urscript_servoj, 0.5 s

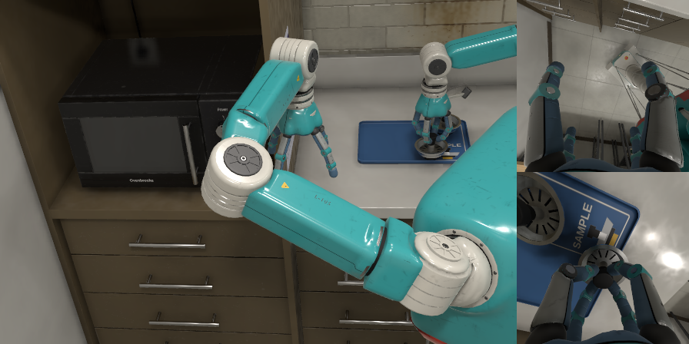R joints 61 85 -67 109 91 -78 -62, 411 -420 69, 0 -1 -100, -16 99 -1, 21, tips 0 -17 122, 17 0 122, 0 17 122, -17 0 121. L joints 108 48 -70 98 -65 99 -14, 403 109 304, 0 0 -100, 0 -100 0, 126, tips 0 73 123, 73 0 123, 0 -73 123, -73 0 123. Torso joints 490. Base. Camera -323 985 1073, 57 -59 -57, -76 -64 -9
servoj([1.0599, 1.4921, -1.1752, 1.8967, 1.5940, -1.3599, -1.0844]) # right
rq_move(213) # right
set_thumb([0.000, -0.017, 0.122]) # right
set_index([0.017, 0.000, 0.122]) # right
set_middle([0.000, 0.017, 0.122]) # right
set_ring([-0.017, 0.000, 0.121]) # right
servoj([1.8867, 0.8370, -1.2261, 1.7058, -1.1327, 1.7228, -0.2469]) # left
rq_move(0) # left
set_thumb([0.000, 0.073, 0.123]) # left
set_index([0.073, 0.000, 0.123]) # left
set_middle([0.000, -0.073, 0.123]) # left
set_ring([-0.073, 0.000, 0.123]) # left
set_torso([0.490])
set_base([0.000, 0.000, 0.0000])

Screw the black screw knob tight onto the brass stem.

servoj([1.0484, 1.4806, -1.1784, 1.8846, 1.5861, -1.3555, 0.0975]) # right
rq_move(244) # right
set_thumb([0.000, 0.004, 0.110]) # right
set_index([-0.013, 0.000, 0.102]) # right
set_middle([0.000, -0.011, 0.103]) # right
set_ring([0.011, 0.000, 0.102]) # right
servoj([1.8906, 0.8316, -1.2262, 1.6934, -1.1311, 1.7282, -0.2518]) # left
set_torso([0.488])
set_base([0.000, 0.000, -0.0001])
